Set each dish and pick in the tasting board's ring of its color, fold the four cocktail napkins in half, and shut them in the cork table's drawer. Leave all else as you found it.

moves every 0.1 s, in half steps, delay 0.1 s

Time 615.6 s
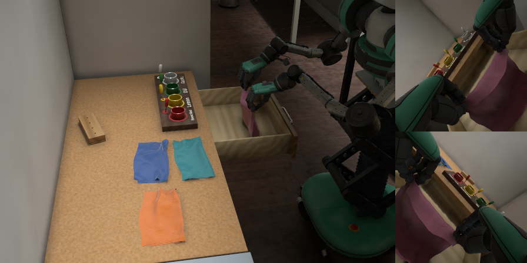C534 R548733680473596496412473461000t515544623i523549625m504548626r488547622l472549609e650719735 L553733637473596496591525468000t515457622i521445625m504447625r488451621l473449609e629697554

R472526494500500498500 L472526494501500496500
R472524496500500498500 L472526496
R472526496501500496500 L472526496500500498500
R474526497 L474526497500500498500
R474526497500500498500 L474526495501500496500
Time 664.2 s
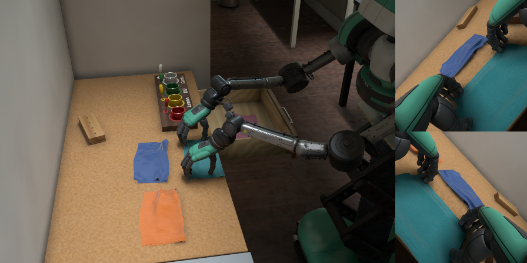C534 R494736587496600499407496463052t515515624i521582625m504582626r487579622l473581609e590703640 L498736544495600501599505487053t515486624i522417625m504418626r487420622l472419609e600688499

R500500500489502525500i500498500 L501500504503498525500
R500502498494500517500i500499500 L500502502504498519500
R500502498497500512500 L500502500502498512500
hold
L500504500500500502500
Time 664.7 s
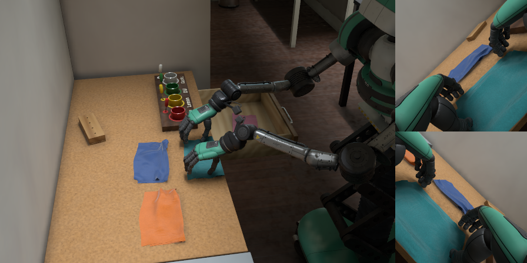C534 R493735587477597491410475464050t515514624i521579625m504579625r487579622l473581609e597709644 L499735545475597503596525489050t515486624i521421625m504420625r487420622l472419609e606693494

Rt501500501 L498504500t501500500
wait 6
Rt502501500
R496504500 L494504499
R492504499 L490504499t501500500
R484504498 L484504498
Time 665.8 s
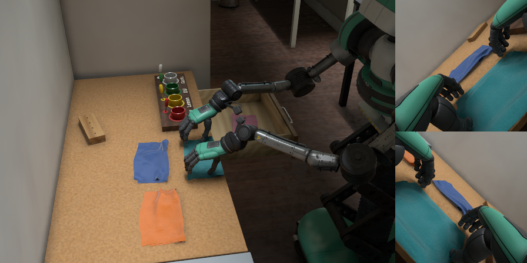C534 R493735587476597491410475465050t515514625i521579625m504579625r487579622l473581609e597709644 L498735545474597503596526489050t515486624i521421625m504420625r487420622l472419609e606693494

R480504498t501500499 L478504497
R476506497 L474504497
R474504497t499500499 L474504497
R474504497 L474504499t500500501
R474504497t498503500 L472504497
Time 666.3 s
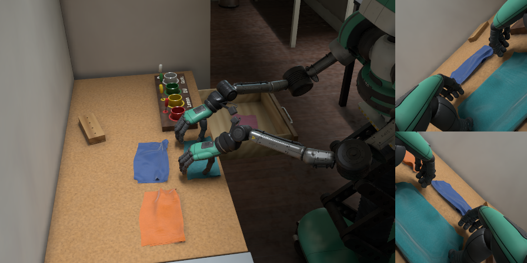C534 R489735586477597491410475465052t517512624i521579625m504579625r487579622l473581609e594707641 L494735545475597503596526489051t516486624i521421625m504420625r487420622l472419609e603692497

R476504497 L472504497
R474504497t498504501 L472504497t500498500
R474504497 L472506497
R476504497t499503500 L474504497
R480504498t499502500 L478504497t499498499
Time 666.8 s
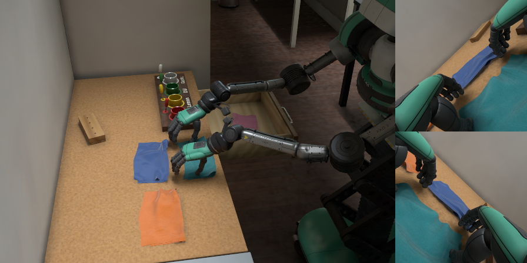C534 R483735585477597491410475465050t515514624i521579625m504579625r487579622l473581609e590703638 L487735544475597503596525489051t516486625i521421625m504420625r487420622l472419609e600689503

R484504498 L482504498
R488504499 L486502498
Lt499499500
R496504500
hold
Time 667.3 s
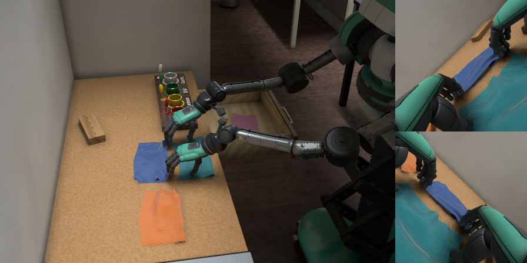C534 R480735585477597491410475465049t514515624i521579625m504579625r487579622l473581609e588700635 L484735544475597503596525489049t515485624i521421625m504420625r487420622l472419609e597688506

Rt501500500 L498502500t499500500
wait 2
R500502500t501500500 L500500500t499501500
R500496500 L500494500
R502490500t501499500 L502486500
R512476501 L512474501t500501500
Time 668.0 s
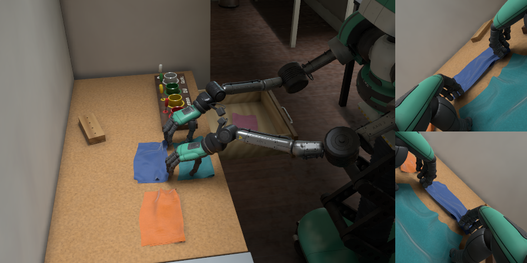C534 R479735585477597491410475465049t515515624i521579625m504579625r487579622l473581609e588700635 L484735544475597503596525489050t514485624i521421625m504420625r487420622l472419609e597688506

R522470503t500499500e507506525 L522470503
R524476503503500494500 L524478503499500492500t501500500
R520490502506500487500 L522488505498502486500
R522498503506498483500 L526496505498504482500
R530500504506498483500 L533500506498504482500
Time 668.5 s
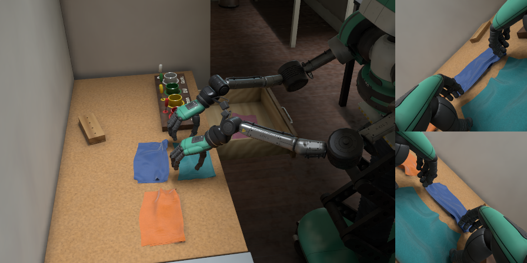C534 R484730585482598493409481464050t515514624i521579625m504579625r487579622l473581609e588700639 L489730544480598502597520488050t515486624i521421625m504420625r487420622l472419609e598687503

R536498504506498483500 L540498505498502482500
R538498503506498483500 L541498507496502481500
R538498505508498483500 L540498505496502481500
R536500504508498483500 L537500507498502480500
R532502504506498483500 L533500506498502480500
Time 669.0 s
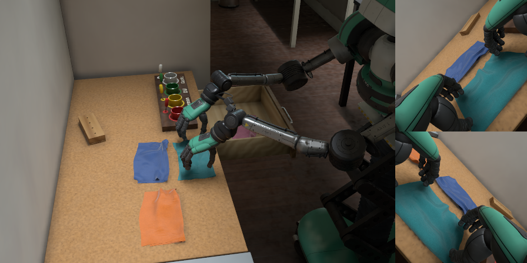C534 R494730587496600499408496462050t515514624i521579625m504579625r487579622l473581609e588700640 L499730546496600500599504486050t515486624i521421625m504420625r487420622l472419609e599686500

R528502503506498483500 L532500506498502482500
R526508503506498487500 L528506505498502486500
R524516503503500490500 L526516503
R518526502 L520526502499500496500
R508526501500500498500 L510528501
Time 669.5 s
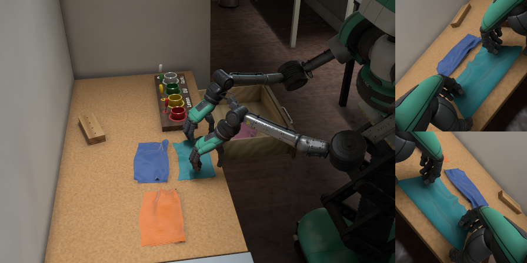C534 R501733588508600503408508461050t515514624i521579625m504579625r487579622l473581609e589701641 L507733547508600499599492485050t515486624i521421625m504420625r487420622l472419609e600687499

R504522500 L504524500500500498500
R502516500 L502516500
hold
L500500500
hold
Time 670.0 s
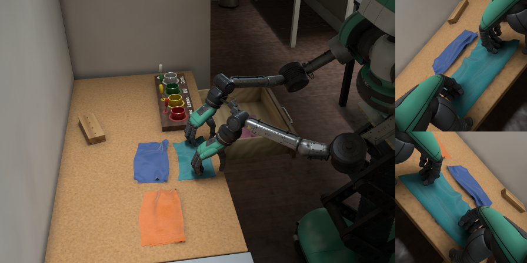C534 R501736588508600503408508461050t515514624i521579625m504579625r487579622l473581609e590702641 L507736547509600499598491485050t515486624i521421625m504420625r487420622l472419609e600688500

hold
L500500500
R500504500 L500502500
L500504500
L500504500
Ri501500500m500501501
L500506500
hold
R498504500 L498504500
R494504499 L494504499
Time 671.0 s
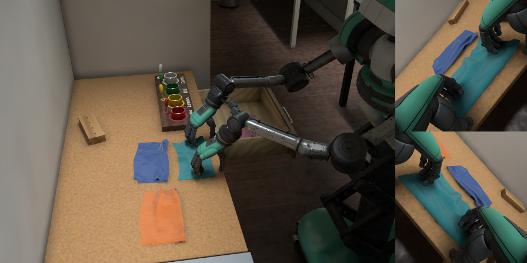C534 R501736588507600503408508461049t515514624i521579625m504579625r487579622l473581609e590702641 L507737547508600499598492485049t515486624i521421625m504421625r487420622l472419609e600688500

R488504499i500501500 L488504499m500500501
R484504498m501502500 L484504496
R482504500m501503500 L484504496i501497501
R482504500 L482506496m501498501
R482504498m500503501 L482506498i501496501m501497501
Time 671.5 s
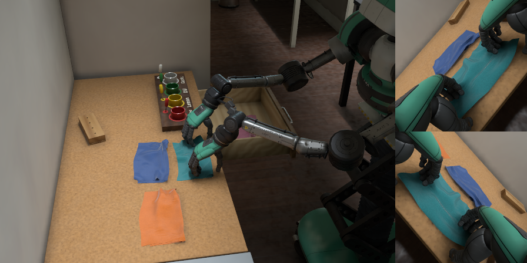C534 R498736587508600503408508461049t515514624i522578625m505578625r487579622l473581609e588700639 L504737547508600499598491485048t515486624i521423625m504423625r487420622l472419609e599687502

R484506498i499503500m499503501 L484506498i500496500
R486506498 L488506497i500495500m500497500
R490506501i499503501 L490506497m499496500
R492504501 L492506497
Rm500504501 L494506499i499496500
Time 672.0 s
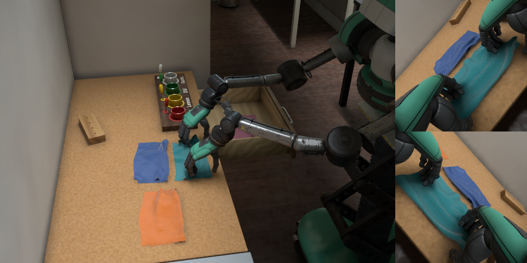C534 R496736587507600503408508461049t515514624i521579625m504579625r487579622l473581609e587698637 L502737546508600499598492485049t515486624i522422625m504421625r487420622l472419609e598686505

R496506500i500503500 Li499496500
hold
Li500496500m500498501
hold
Ri501502500
hold
Rm499502501
Li500499501
Ri500501500
hold
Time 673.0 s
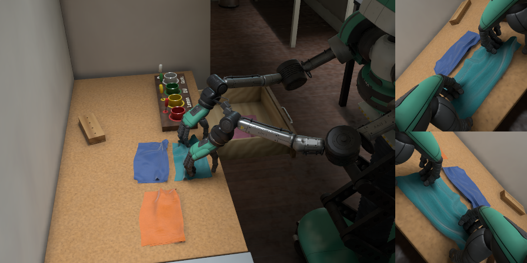C534 R495736587507600503408508461050t515514624i521581625m504579625r487579622l473581609e586697636 L501737546508600499598492485051t515486624i521419626m504420625r487420622l472419609e597686505

L498506498i500499500
Rt500503500i500497500m500497500r500496500l500497500 Lt500497500i500503499m500503500r500503500l500503500
R498506502500500502500t500505500i500495500m500495500r500495500l500495500 L498508498500500500500t500496500m500501499r500506500l500505500
R498508500500502504500i500495500m500495500r500495500 L500508498500500504500t501489499i500506499m500503499l500505500
R498508500497502508500t500504500i500495500m500495500r500495500l500495500 L500508498501498510500t500499500i500501500m500501500r500502500l500502500
R498508500495502511500t500504500i500495500m500496500 L502508498502498512500t500493499i500505500m500503500r500503500l500503500
R498508500495502511500t499500500i500499500m500499500r500496500l500496500 L500508498502498512500t499504501i500500501m500501501r500497500l500498500
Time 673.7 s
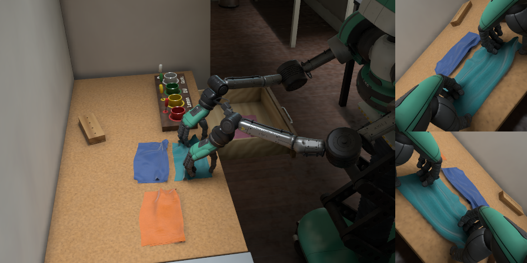C534 R494737586504600502408504461041t516519624i521576625m504575625r487574622l473576609e587699637 L500737546504600499599496485040t516478624i521423625m504423625r487426622l472423609e598687504

R498508500497502510500t500506499i500497499m500498499r500496500l500496500 L500508498501498510500
R498508500497500508500t500502500i500497500m500499500r500501500l499500500 L500508498501498508500
R498508500t500506499i500496500m500498500r500498500l500497500 Lt500504500
Rt501514497i500494499m500497499 L500508498500498502500t500505500
Rt501521495i500491498m500495499r500496500l500497500
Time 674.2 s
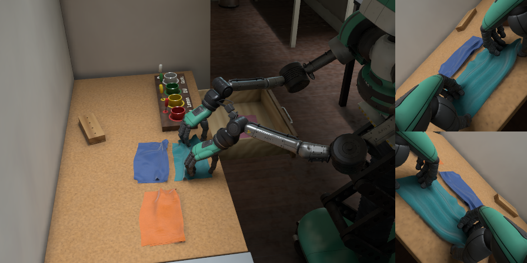C534 R494737586496600498408495462036t515520624i521571625m504572625r487571622l472572609e590702639 L500737546496600501599505486040t515479624i521424626m504424626r487423622l472422609e601690500

Rt501518496l500498500 L500508500500500500500t500506501
Rt499493502i500505501m500502501r500504500l500504500 L500508498t500506501
Rt499484504i500508502m500504502 Lt500507501
Rt499481504i500510502m500505502
Rt499483503i500504501m500504501 Lt500507501
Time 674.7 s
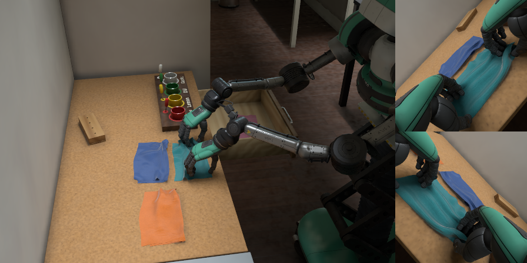C534 R493737586496600498408495462023t516531623i521569625m504570625r487571622l473572609e590702639 L500737546495600501599505486041t515480624i521424626m504424626r487423622l472422609e601690500

Rt499484502i500501500 Lt499508501
Rt499485502i500498500m500500499
Rt499486501 Lt499509501
Rm500498500
Rt499489500
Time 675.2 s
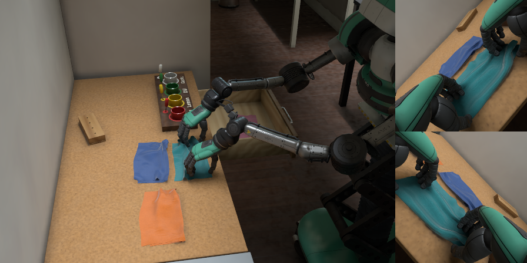C534 R493737586496600498408495462035t515521625i521571626m504572625r487572622l473574609e590702639 L500737546495600501599505486042t515481624i521424626m504424626r487423622l472422609e601690500

Lt499510500
Rt499494500i500498500m500499500r500498500l500499500 Lt499506500i500503499m500502499r500502500
R502510502502500498500t500503500i500494500m500494500r500494500l500495500 L504510499499500496500t499498500i500506500m500506500r500506500l500504500
R502508502503500494500t500505500 L506510499499500492500t500497500
R504508502503500492500t500505500i500494500m500494500r500494500l500495500 L506508499499500492500t500497500i500505500m500505500r500506500l500504500
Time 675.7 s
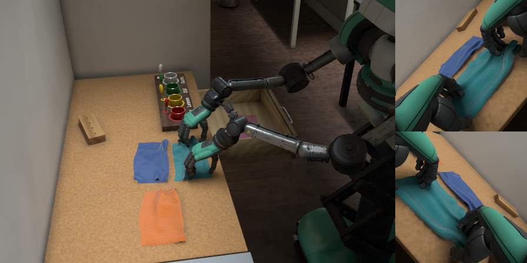C534 R493737586496600498408496462036t515518624i521569626m504570626r487570622l473572609e589701639 L500737546496600501599504486039t515480624i521426625m504426625r487425622l472422609e601690501

Rt500506500i500494500m500494500r500494500l500495500 L506508499t500497501i500506500m500505500r500506500l500505500
R504508500t500506500i500493500m500494500r500494500l500495500 L506508499t500497500i500507499m500505500r500506500
R506508503t500505500i500492499m500494500r500494500l500495500 L508510497t500496500i500507500m500505500r500506500l500505500
R508508503t500506500i500492499m500494500r500494500l500495500 L508510497t500495500i500507500m500505500r500506500l500505500
R508508503t500506500i500492499m500494500r500494500l500495500 L508510497t500495500i500506500m500505500r500506500l500505500
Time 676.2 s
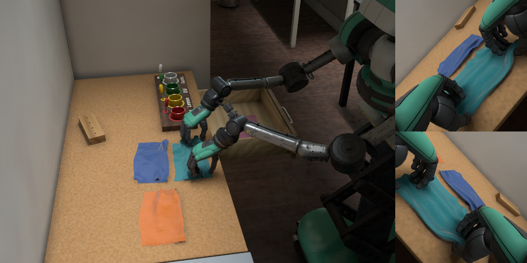C534 R494737586499600499408499462020t515526625i521562626m504560626r487561622l473564609e589701639 L501737546499600501599501486028t515475624i521433626m504433625r487434622l472429609e601690500

R506508503t500506500i500494500m500494500r500494500l500495500 L510510497t500495500i500502499m500505500r500506500l501506500
R506510503t500506500i500494500m500494500r500494500l500495500 L510510497t500495500m500505500r500506500l501506500
Rt500506500i500494500m500494500r500494499l500495500 L508510497t500495500m500505500r500506500l500506500
R504510502t500506500i500492499m500494500r500494499l500495500 L508510497t500495500m500505500r500506499l500505500
Rt500506499i500493498m500494499l500495500 L508510497t500495500m500505500r500506499l500506500
